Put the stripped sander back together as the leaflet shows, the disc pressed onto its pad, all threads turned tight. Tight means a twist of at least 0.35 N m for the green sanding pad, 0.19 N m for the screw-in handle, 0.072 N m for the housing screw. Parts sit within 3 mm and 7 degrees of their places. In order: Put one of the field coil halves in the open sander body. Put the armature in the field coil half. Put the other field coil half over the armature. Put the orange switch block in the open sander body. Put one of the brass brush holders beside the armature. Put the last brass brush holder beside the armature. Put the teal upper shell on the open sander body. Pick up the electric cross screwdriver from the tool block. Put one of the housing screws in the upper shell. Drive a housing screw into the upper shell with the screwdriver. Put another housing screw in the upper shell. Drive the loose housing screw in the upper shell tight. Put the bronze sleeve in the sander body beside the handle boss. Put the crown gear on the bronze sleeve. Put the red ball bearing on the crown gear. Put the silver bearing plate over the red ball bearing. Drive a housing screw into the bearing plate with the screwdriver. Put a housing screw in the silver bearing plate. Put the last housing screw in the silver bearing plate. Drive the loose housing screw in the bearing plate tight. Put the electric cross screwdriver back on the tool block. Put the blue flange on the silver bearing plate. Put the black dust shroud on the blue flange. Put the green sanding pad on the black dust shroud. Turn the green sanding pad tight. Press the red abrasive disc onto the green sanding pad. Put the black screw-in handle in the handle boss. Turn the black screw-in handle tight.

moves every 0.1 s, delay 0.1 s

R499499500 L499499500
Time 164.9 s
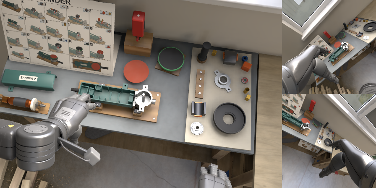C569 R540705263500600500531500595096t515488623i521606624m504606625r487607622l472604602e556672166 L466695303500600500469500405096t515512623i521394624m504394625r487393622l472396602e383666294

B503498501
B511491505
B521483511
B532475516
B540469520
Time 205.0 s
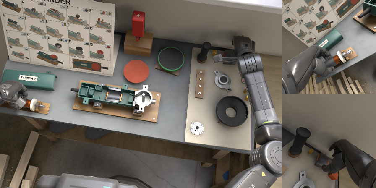C569 R592771397503598520515479597040t515509624i515584625m506544574r490540566l479539560e595724286 L391777348497598483484483403027t515474624i524432626m506432625r490459557l479460552e343710269

L510458499
L520458500501500500500t504466486r500499499l500499499
L533466501502500500500
L544478501502500500500e508495529
L551487502502500499500e512494536
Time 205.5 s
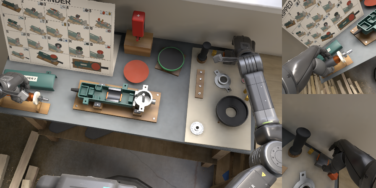C569 R592771397503598521515479597040t515509624i515584625m506544574r490540566l479539560e595724286 L402761348497599485484485402027t515474624i524432626m506432625r490458556l478458551e344709273

L554493501503500499500e517494541
L554496500503500499500e518496541
Re502498500 L553495501503500499500
L554495501503500499500
L553495501504500499500
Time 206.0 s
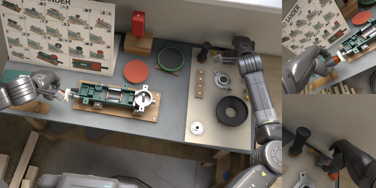C569 R592771397503598521515479597040t515509624i515584625m506544574r490540566l479539560e595724286 L429758350499599490484490402027t515474624i524432626m506432625r490458556l478458551e353706294

L554497500503501499500
L554496501503501499500
L554496501503500500500
L553495501504500500500e549496536
L553495501504500499500e549495531
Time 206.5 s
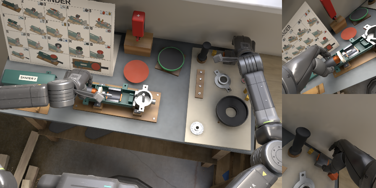C569 R592771397503598521515479597040t515509624i515584625m506544574r490540566l479539560e595723286 L458757351499600495484495401027t515474624i524432626m506432625r490458556l478458551e373705316

L548497501503500499500e546497525
L539501500502500499500e539501518
L526505500502500499500e527504511
L511509499e513506505
L501509499
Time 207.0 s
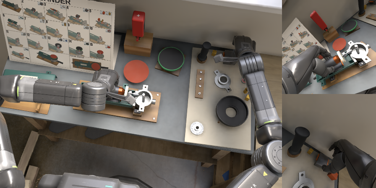C569 R593771397503598521515479597040t515509624i515584625m506544574r490540566l479539560e595723286 L479759352500600500484500401027t515474624i524432626m506432625r490458556l478458551e394705328

hold
hold
hold
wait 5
Lm500516494r500499500
L498498499
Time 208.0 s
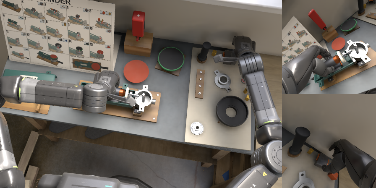C569 R592771397503598521515479597040t515509624i515584625m506544574r490540566l479539560e595723286 L479761352500600500484500401027t515474624i524432626m506432625r490458556l478458551e395706328

hold
L498498499
hold
hold
L499502499499499500500
L498506500498498499500
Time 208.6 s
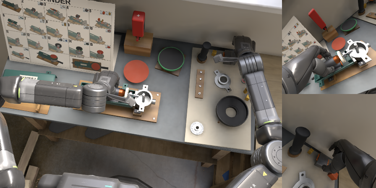C569 R592771397503598521515479597040t515509624i515584625m506544574r490540566l479539560e595723286 L478761352500600500484500401027t515474624i524432626m506432625r490457556l478458551e394706328

L498506500
L499503500
L499501499
L499501499
L499502499
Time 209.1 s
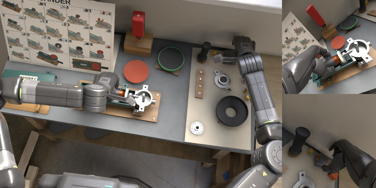C569 R592771397503598521515479597040t515509624i515584625m506544574r490540566l479539560e595723286 L478764352501600498485498401027t515474624i524432626m506432625r490457556l478458551e394708328

L499503499
L499503499
hold
L499499499
hold
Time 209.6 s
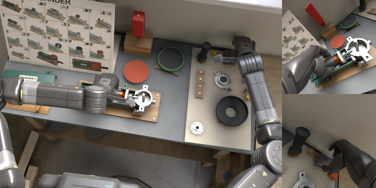C569 R592771397503598521515479597040t515509624i515584625m506544574r490540566l479539560e595723286 L478767352501600498485498401027t515474624i524432626m506432625r490457556l478458551e394710328

hold
R499504498 L500499499t502482495i498510498m500508498
R498510498 Lt500499500i500501500m500501500
R499514499 Lt500501500i500499500m500499500
R499515499 Lt500501500i500498500m500498500
R499512499 Lt500501500i500497500m500497500
